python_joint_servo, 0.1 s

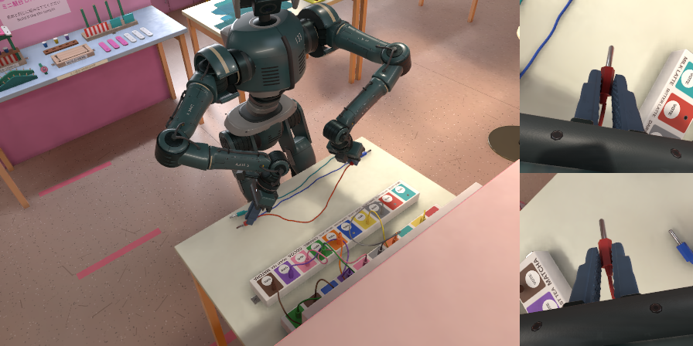R joints 80 56 -107 116 64 -101 1, 359 -341 129, -8 -53 -85, -90 40 -16, 13. L joints 89 8 -115 96 89 -94 18, 374 82 128, -5 47 -88, 94 31 11, 13. Torso joints 434. Base. Camera 1120 -735 1119, -63 37 -68, 58 81 -9
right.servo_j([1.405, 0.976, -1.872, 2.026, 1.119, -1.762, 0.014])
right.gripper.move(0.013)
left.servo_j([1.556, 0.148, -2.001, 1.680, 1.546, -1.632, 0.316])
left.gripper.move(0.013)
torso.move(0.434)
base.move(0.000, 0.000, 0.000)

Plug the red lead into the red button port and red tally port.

right.servo_j([1.461, 0.875, -1.798, 1.997, 1.243, -1.768, 0.152])
right.gripper.move(0.000)
left.servo_j([1.613, 0.244, -1.946, 1.677, 1.551, -1.594, 0.281])
left.gripper.move(0.000)
